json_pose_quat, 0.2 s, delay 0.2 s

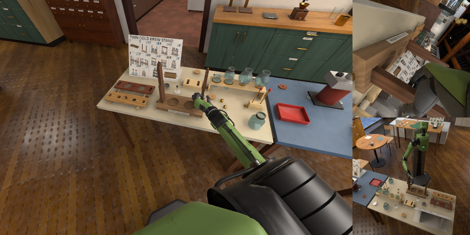R 592 -425 124, 76 -64 -10, 65 76 -2, 41, tips 15 19 125, 23 74 125, 6 75 125, -10 40 66. Base. Head -25 52. Camera 118 -32 685, 56 -26 -79, -42 -91 0
{"arm": {"position": [0.592, -0.425, 0.124], "rotation": [0.627, 0.249, 0.699, -0.237], "gripper": 0.041, "thumb": [0.015, 0.019, 0.125], "index": [0.023, 0.074, 0.125], "middle": [0.006, 0.075, 0.125], "ring": [-0.010, 0.040, 0.066]}, "base": [0.000, 0.000, 0.000], "head": [-0.437, 0.909]}

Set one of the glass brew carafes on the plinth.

{"arm": {"position": [0.585, -0.420, 0.126], "rotation": [0.621, 0.243, 0.706, -0.237], "thumb": [0.015, 0.019, 0.124], "index": [0.023, 0.075, 0.125], "middle": [0.006, 0.074, 0.125]}}
